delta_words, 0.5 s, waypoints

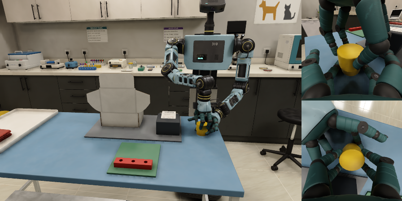R 256 461 922, 0 100 -1, 12 -1 -99, 40, tips 19 -28 130, 19 29 131, -19 28 131, -19 -27 130. L 258 481 926, -71 17 -68, -69 0 72, 112, tips 19 79 124, 19 -80 124, -19 -33 137, -19 29 136. Base. Camera 514, -1 33 94, 100 2 0

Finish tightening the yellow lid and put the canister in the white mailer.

R left 2 down 11 cw 19 close 15t500528489i500458480m500459480r500540481 L down 1 near 1 tipaway 0t500500500i500500500m500519497r500485498 B500500500
